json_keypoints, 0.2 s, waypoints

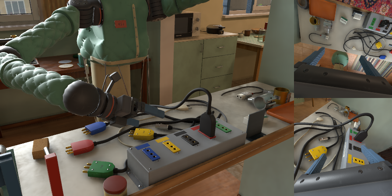R 914 -336 995, 7 87 -49, 81 23 54, 110. L 836 96 1276, 0 0 -100, 0 -100 0, 110. Camera 1478 -676 1338, -79 48 -39, 52 85 -1
{"right": {"points": [904.8, -440.4, 1053.5, 861.1, -350.9, 960.3, 966.4, -320.8, 1030.3]}, "left": {"points": [835.8, 96.1, 1395.7, 835.6, 31.4, 1275.6, 835.6, 161.4, 1275.9]}}

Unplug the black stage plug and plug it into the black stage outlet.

{"right": {"points": [929.2, -413.1, 1061.5, 877.9, -325.1, 970.8, 992.9, -298.1, 1024.9]}, "left": {"points": [836.0, 96.1, 1395.3, 835.9, 31.2, 1275.2, 835.8, 161.2, 1275.4]}}
